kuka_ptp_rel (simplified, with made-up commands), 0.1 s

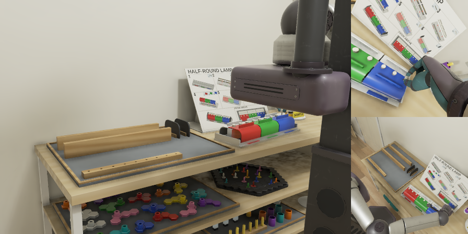R joints 89 92 70 62 -53 43 -50, 476 -476 93, 0 0 -100, 99 11 0, 2, tips 15 34 125, 17 58 126, 6 45 65, -10 42 57, -21 41 52. Torso joints 771. Base. Camera -440 708 369, 81 -54 -22, -55 -83 1

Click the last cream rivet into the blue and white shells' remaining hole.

PTP_REL {A1 -0.09, A2 0.33, A3 -0.12, A4 -0.23, A5 0.00, A6 -0.17, A7 -0.26}
GRIP(0.0)
